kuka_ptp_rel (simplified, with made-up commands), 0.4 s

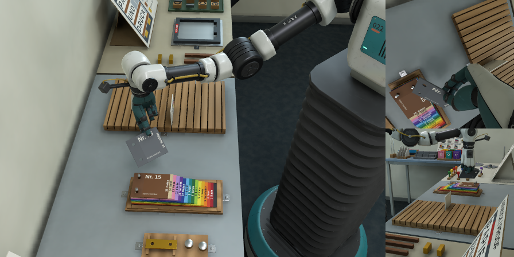R joints 54 16 47 14 -104 93, 589 -353 976, 12 64 -76, -19 -73 -65, 0, tips 15 41 124, 24 53 126, 6 54 125, -10 43 56, -22 42 51. Torso joints 439. Base. Camera 954 361 1853, -41 -54 -74, -80 61 0

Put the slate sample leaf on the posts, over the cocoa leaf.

PTP_REL {A1 -11.48, A2 2.35, A3 10.88, A4 24.75, A5 9.29, A6 24.73}
